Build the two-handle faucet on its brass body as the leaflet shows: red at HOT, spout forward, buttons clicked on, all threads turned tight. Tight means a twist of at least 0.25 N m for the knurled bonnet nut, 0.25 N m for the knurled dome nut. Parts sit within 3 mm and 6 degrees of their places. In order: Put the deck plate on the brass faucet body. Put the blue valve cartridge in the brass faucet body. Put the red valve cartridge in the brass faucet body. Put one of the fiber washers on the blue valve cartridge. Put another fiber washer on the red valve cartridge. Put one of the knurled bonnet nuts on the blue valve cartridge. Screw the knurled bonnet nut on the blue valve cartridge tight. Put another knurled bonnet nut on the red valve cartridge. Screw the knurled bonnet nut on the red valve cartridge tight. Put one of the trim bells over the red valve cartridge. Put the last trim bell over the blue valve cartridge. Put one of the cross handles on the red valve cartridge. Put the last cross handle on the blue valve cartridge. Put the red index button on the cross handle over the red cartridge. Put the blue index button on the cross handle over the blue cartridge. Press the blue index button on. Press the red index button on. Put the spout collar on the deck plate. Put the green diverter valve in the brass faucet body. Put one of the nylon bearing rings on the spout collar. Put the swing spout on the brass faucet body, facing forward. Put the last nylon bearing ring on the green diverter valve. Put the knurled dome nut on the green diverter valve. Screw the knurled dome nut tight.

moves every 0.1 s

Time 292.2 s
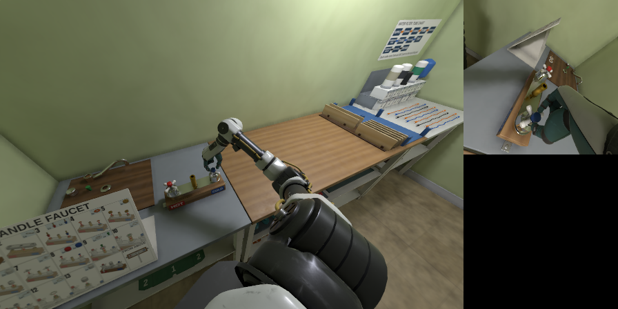C542 R477637376500600500406500466014t516526624i515566626m506545563r490543556l478542551e548605327 E452542

Rm500500505r500498506l500498505
Rt499500500i500501500m500499508r500499504l500499504
Rr500499506l501499506
Rm500500502r500499505
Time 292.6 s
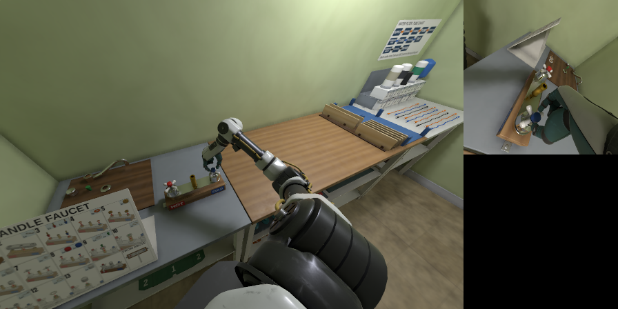C542 R477636376500600500406500466015t515526624i515568625m506544571r490541561l478540555e548605327 E452542

Rm500500502l501499504
Rm500500502r500500502l500500502
R500495498m500499503r500500501
R500488498
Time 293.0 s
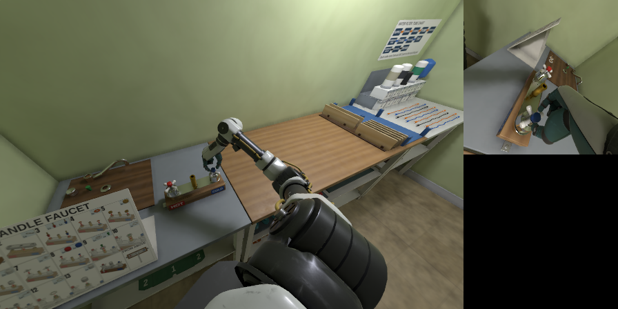C542 R477636376500600500406500466015t515526624i515568626m507544573r490540565l478539559e549605328 E452542

R500483499
R499483499
R499488498
R500494498
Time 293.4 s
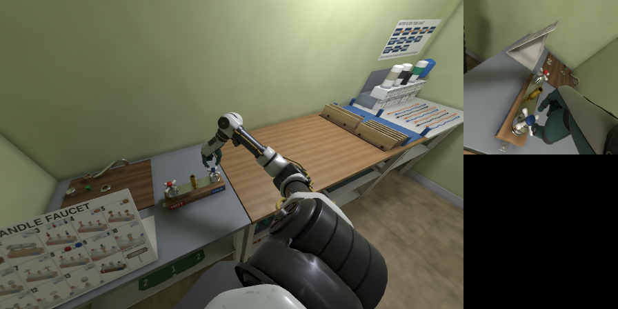C542 R477630376500600500406500466014t515526624i515568626m507543574r490540566l478539559e549602329 E452542

hold
hold
hold
Rt504501501i499503500m500500501
Rt528515498i500523500m499501514r500499505l501500501
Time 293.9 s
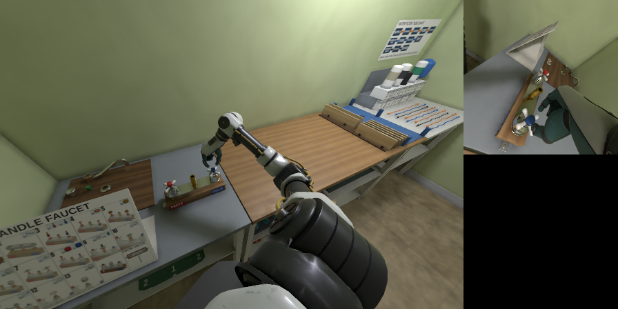C542 R477630376500600500406500466015t518527625i515570626m507543575r490540566l478539559e549602329 E452542

Rt547534485i500550491m497530546r498509535l500500516
Rt546551468i506563477m496582544r494551554l493522540
Rt521558457i509550473m499601515r493595532l482564537
Rt495548463i509527480m501577486r493589501l478581508
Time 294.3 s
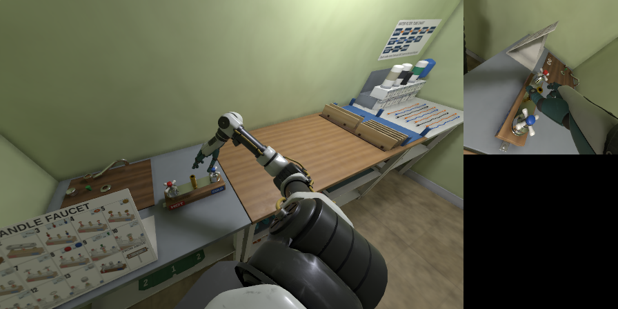C542 R477630376500600500406500466034t570585588i522637603m503631619r483609620l467579605e549602329 E452542

Rt486529476i507511490r499556478l486556490
Rt491510492i502500501m501507494
Rt497495505i495477519m499479512r501498501l500501499
Rt496479513i491445530m499431515r502456519l502483510
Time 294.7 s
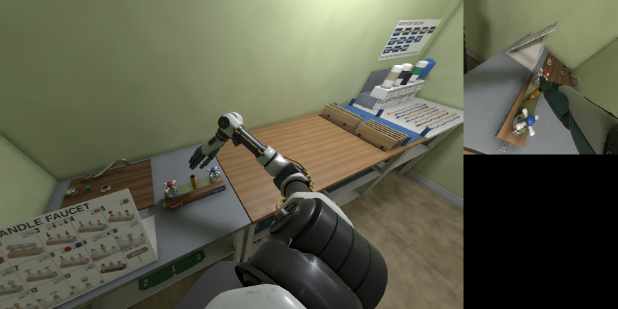C542 R477630376500600500406500466018t557600578i522630611m504635617r483637605l458616592e549602329 E452542

Rt485465513i492419522m501404482r505412502l512441508
Rt472456504i497434508m503423455r507412464l518425478
Rt471463496i500461498m503465455r505446447l515444459
Rt479475493l509481462
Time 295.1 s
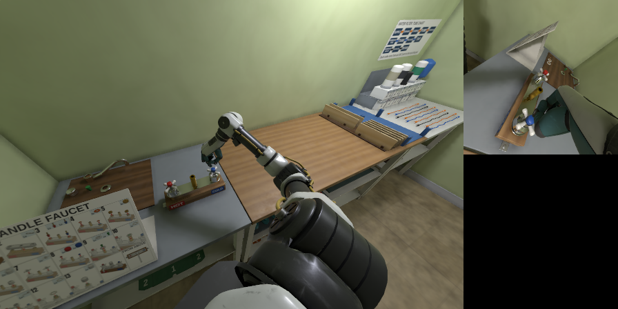C542 R477630376500600500406500466000t529553584i516554626m506544579r490541573l476538569e549602329 E452542

Rt490488496i500495499m500499492l503499484
Rt496496498l501500495
R500499499500500502500t498497499i501496499r500500499l500500498
R501501500498500507500l500500499
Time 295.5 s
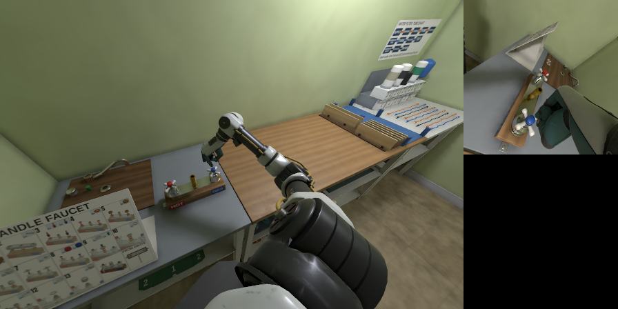C542 R477630376497600499406497466000t522545581i517550625m506544574r490540567l478539560e550602329 E452542

R502503500496500511500
R503503501496500513500i500499500
R503505500496500511500
R501507499
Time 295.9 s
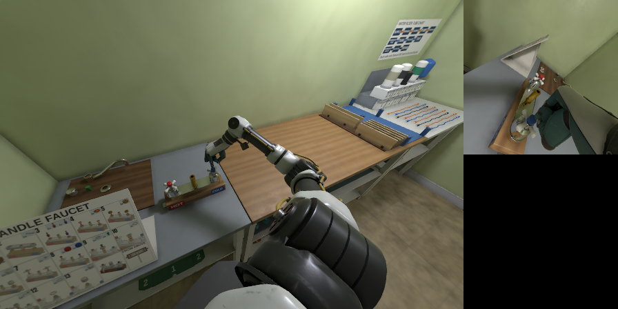C542 R478633376481598493408480467000t521544580i517548625m506544574r490540566l478539560e557598329 E452542

R499509499
R499510499
R500511499500500500500
R501516499
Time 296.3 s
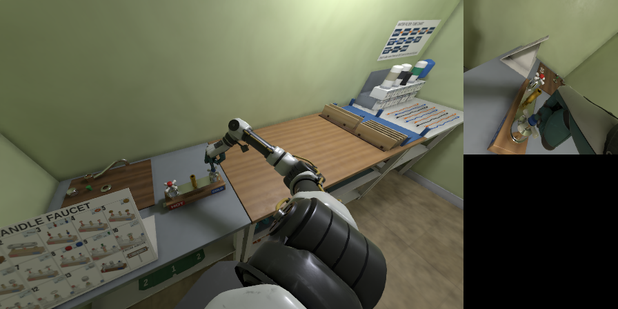C542 R477635377479598494408478467000t521544580i517546624m506544574r490540566l478539560e557599329 E452542

R501521500
R501525500
R501527500
hold
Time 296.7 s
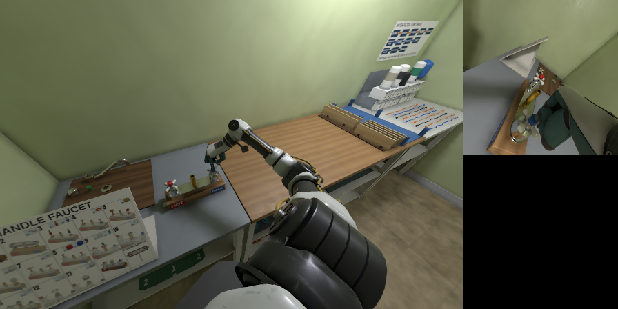C542 R477635379478597494408477467000t521544580i518546624m506544574r490540566l478539560e555600331 E452542

hold
R498501503500500500500i499503501
Ri499504501
R496502501
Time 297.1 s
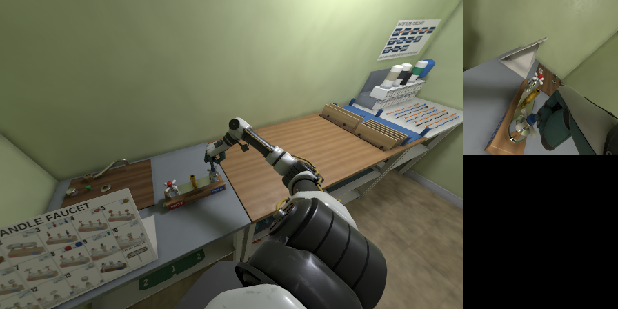C542 R477634377477597493409476467000t521544580i518545624m506544574r490540566l478539560e556599329 E452542

Ri499503501
hold
R499500498i499503501
Ri499504501
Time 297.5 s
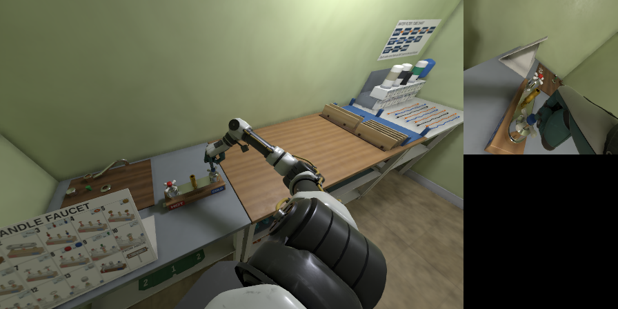C542 R477635377478597494408477467000t521544580i517547624m506544574r490540566l478539560e556599329 E452542

R500498499
R501491498500500498500
R502482496500500497500i499505501
R502482496500500497500i500503501
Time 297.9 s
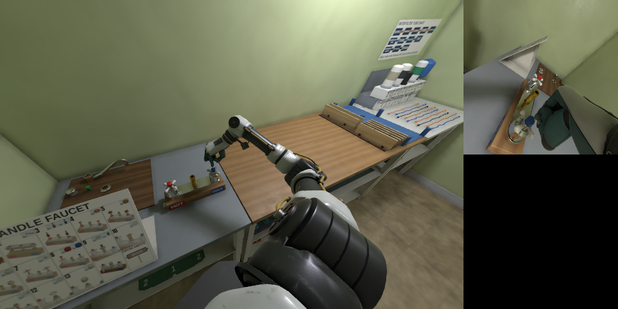C542 R477630376481598493408480467000t521544580i517547624m506544574r490540566l478539560e558597329 E452542

Ri500502501
R500497499
Ri500501500
Ri500499500
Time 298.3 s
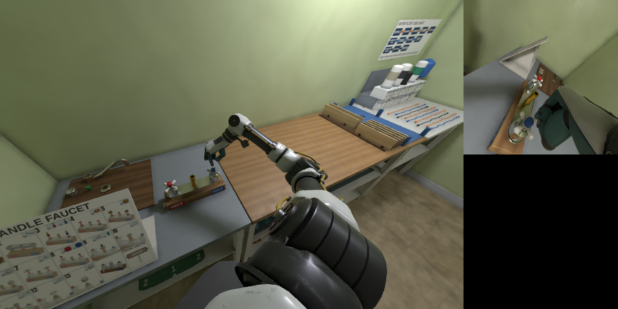C542 R478629376481598493408480467000t521544580i517548625m506544574r490540566l478539560e558596330 E452542

hold
R498497498
R491492495
R482488490
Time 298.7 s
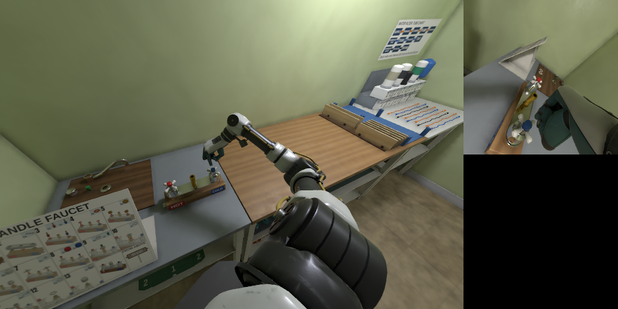C542 R475628375481598493408480467000t521544580i517548624m506544574r490540566l478539560e557597330 E452542

R470488485
R462492482
R458494480
R457497479
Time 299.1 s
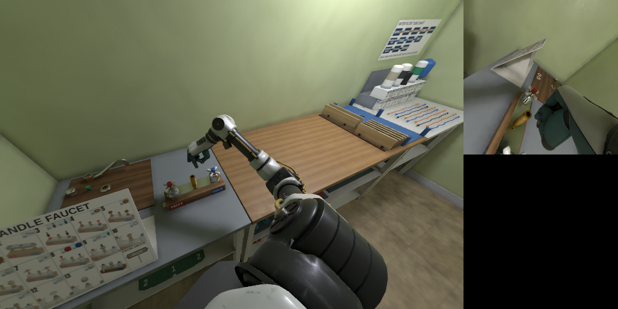C542 R459625368481598493408480467000t521544580i517548624m506544574r490540566l478539560e543606328 E452542

R457499479
R459501480
R459504480
R461507481500499501500
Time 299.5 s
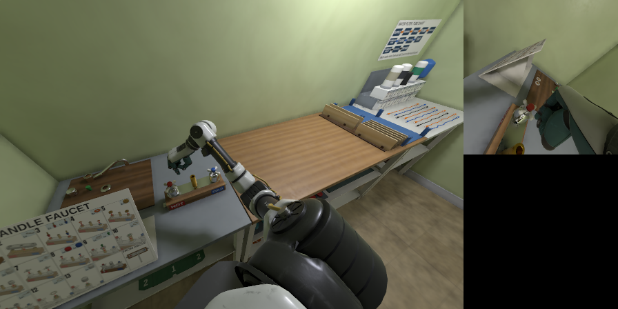C542 R441627359481598493408480467000t521544580i517548624m506544574r490540566l478539560e522616321 E452542

R466512483
R476515487
R488515492
R497513497
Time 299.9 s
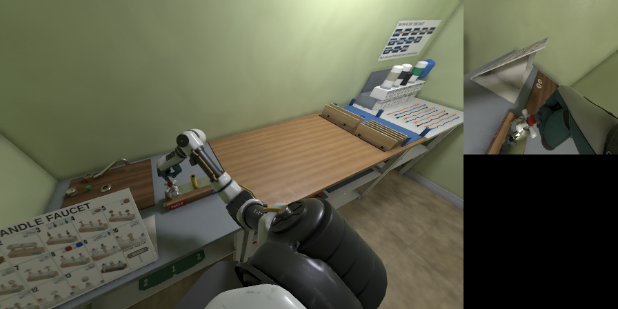C542 R432633355481598493408480466000t521544580i517548624m506544574r490540566l478539560e510620314 E452542

R500512499
R500512498
R501516499
R501520499
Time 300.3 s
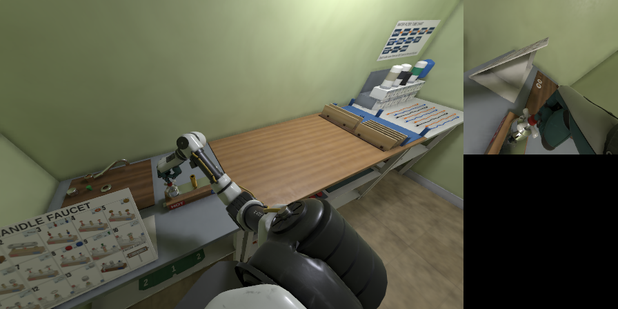C542 R431635356479597493409478466000t521544580i518545624m506544574r490540566l478539560e509621315 E452542

R502525499
R502529500i499503501
R503529500
Ri499505502
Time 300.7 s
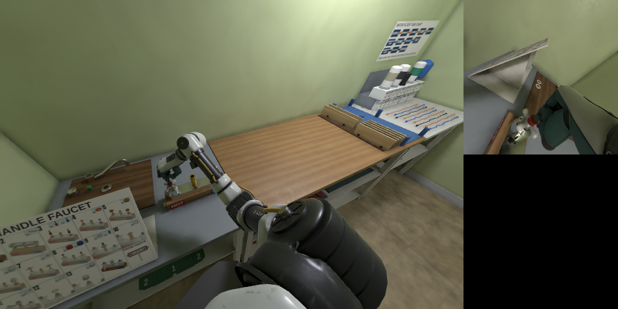C542 R430635357477597494409477466000t521544580i518544623m506544574r490540566l478539560e509621316 E452542

Ri499506502
Ri499507502
Ri499506502
R502524499i498509503
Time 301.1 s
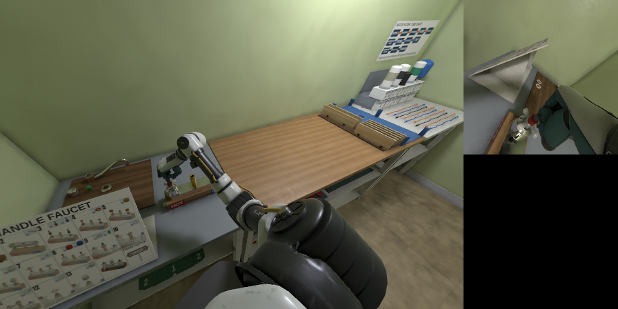C542 R430635357478597493409477466000t521543580i518545623m506544574r490540566l478539560e509621316 E452542

R502509499i498510503
R501496499i499507502
R499486499i499505502
R499481498i499503501
